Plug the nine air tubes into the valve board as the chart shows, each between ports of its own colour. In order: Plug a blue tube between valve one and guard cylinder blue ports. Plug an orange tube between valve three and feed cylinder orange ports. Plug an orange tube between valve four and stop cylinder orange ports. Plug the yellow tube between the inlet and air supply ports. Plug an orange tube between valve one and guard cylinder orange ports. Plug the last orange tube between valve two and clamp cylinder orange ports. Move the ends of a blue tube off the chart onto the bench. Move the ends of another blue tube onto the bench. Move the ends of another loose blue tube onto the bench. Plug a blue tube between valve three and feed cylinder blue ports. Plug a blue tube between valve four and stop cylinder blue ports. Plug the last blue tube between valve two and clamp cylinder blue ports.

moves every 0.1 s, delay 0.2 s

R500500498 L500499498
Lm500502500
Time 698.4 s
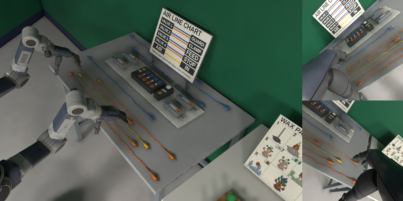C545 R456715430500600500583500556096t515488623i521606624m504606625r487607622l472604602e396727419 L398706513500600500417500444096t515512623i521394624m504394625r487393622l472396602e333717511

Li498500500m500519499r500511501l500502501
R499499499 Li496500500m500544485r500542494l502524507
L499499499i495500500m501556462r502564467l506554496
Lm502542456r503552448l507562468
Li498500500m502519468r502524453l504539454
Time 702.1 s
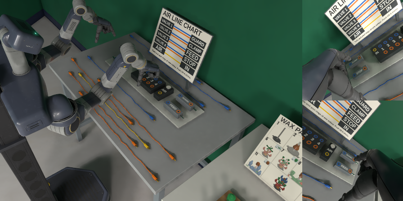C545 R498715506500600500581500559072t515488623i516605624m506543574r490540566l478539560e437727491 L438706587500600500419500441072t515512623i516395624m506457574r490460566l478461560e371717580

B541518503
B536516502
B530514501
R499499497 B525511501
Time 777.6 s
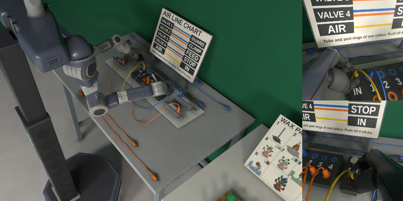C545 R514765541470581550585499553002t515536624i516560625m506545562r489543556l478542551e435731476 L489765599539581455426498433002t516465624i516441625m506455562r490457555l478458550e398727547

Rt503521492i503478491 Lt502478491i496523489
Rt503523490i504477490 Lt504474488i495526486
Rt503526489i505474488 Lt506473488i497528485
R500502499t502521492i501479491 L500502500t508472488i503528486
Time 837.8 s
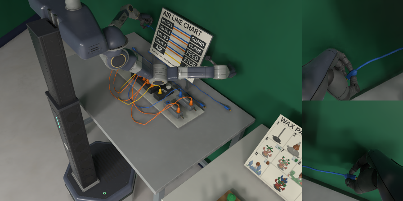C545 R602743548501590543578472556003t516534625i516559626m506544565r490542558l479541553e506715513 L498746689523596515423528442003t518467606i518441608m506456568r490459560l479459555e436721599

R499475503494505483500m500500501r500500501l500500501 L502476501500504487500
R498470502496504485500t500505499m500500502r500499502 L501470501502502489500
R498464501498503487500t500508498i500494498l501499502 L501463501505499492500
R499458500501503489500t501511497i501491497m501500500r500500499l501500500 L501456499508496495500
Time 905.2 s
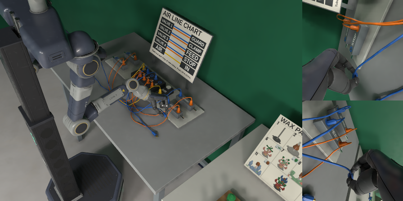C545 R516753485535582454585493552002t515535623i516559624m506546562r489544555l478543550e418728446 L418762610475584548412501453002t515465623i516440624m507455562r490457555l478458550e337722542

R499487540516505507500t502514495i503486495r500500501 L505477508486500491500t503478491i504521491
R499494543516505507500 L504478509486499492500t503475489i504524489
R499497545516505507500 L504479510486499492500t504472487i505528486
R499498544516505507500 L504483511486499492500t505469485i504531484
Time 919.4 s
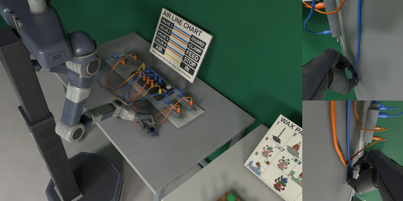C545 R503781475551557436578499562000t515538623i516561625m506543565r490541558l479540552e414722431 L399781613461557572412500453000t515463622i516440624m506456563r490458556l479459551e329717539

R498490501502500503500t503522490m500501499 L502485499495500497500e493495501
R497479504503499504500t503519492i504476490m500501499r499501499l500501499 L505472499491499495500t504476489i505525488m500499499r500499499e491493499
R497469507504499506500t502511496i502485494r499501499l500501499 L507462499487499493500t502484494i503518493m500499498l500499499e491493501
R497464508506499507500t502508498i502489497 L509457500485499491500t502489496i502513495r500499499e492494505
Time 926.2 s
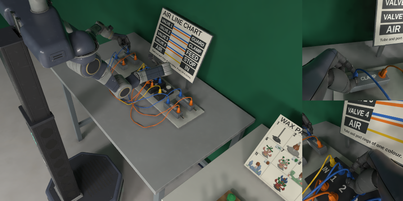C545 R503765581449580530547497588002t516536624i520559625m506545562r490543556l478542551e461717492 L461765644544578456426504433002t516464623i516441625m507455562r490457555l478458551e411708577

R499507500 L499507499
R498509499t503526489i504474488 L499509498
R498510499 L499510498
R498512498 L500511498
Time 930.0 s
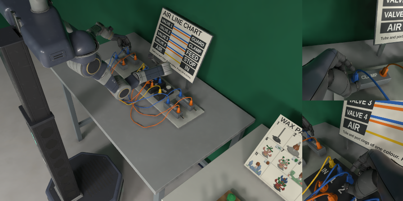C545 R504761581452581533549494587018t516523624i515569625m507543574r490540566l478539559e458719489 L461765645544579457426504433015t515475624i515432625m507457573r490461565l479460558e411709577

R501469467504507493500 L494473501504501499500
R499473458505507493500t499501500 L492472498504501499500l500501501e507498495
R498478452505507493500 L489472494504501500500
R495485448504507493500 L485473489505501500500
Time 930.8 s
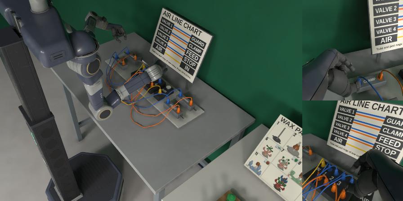C545 R504740551478584550562473574016t515525624i515569625m507543574r490540566l478539559e438730466 L452744643543584466424513436016t515475624i515432625m506456574r490460566l478461560e413711569

R490495446504506494500 L468493488504501500500
R490495446504506494500 L468493487504501500500e493507495
R490496447504506494500 L467493487504501499500
R491496447504506493500 L467493487504502499500
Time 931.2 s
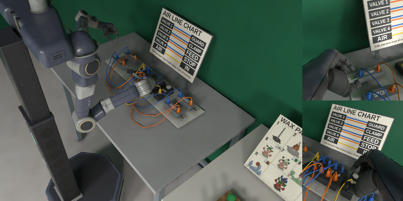C545 R499738524493582557566461564016t515525624i515569625m507543574r490540566l478539559e417727445 L437739637543586473424519438016t515475624i515432625m506456574r490460566l478461560e409716564

R491496447504506493500 L467493487504501500500
R490496450504505494500 L469493488504501500500
R492496457504505495500 L474494489503501500500
R494498470503503497500 L482496492502501500500
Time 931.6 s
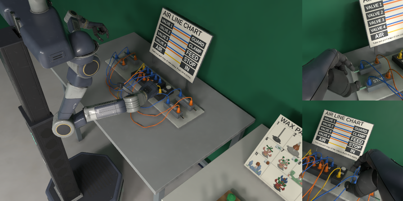C545 R495736504506579561567451557016t515525624i515569625m507543574r490540566l478539559e403721438 L425736633544587478423523440016t515475624i515432625m506456574r490460566l478461560e405719563

R497499482501502499500 L490498496
L496499498
R500500498500500500500
hold
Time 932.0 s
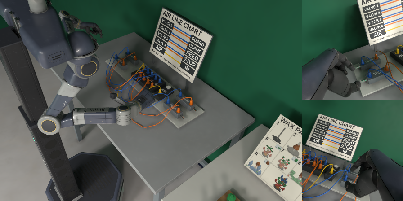C545 R493734490514576563567446551016t515525624i515569625m507543574r490540566l478539559e394716437 L416734630544588480423526442016t515475624i515432625m506456574r490460566l478461560e402721562

L499500499
hold
hold
R499501499 L499500500
hold
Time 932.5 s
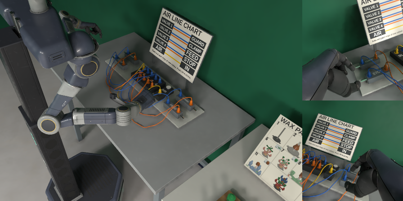C545 R493734490514576563567446551016t515525624i515569625m507543574r490540566l478539559e394716437 L416734630544588480423525442016t515475624i515432625m506456574r490460566l478461560e402721562

hold
hold
hold
hold
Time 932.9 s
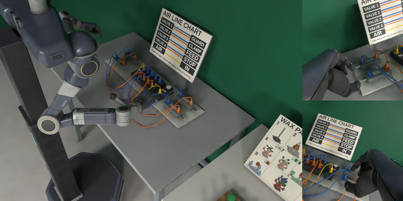C545 R493735490514576563567446551016t515525624i515569625m507543574r490540566l478539559e394716437 L416735630544588480423525442016t515475624i515432625m506456574r490460566l478461560e402721563

hold
hold
hold
hold
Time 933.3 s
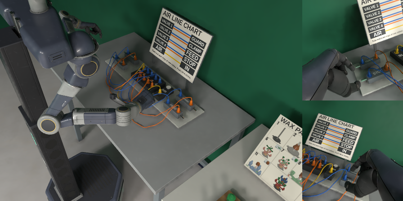C545 R493735490514576563567446551016t515525624i515569625m507543574r490540566l478539559e394716437 L416735630544588480423525442016t515475624i515432625m506456574r490460566l478461560e402721563

hold
hold
hold
hold
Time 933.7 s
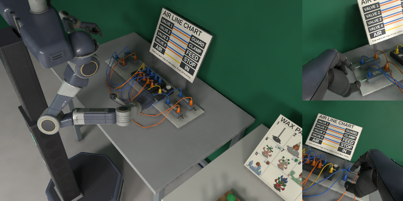C545 R493735490514576563567446551016t515525624i515569625m507543574r490540566l478539559e394716437 L416735630544588480423525442016t515475624i515432625m506456574r490460566l478461560e402721563

done
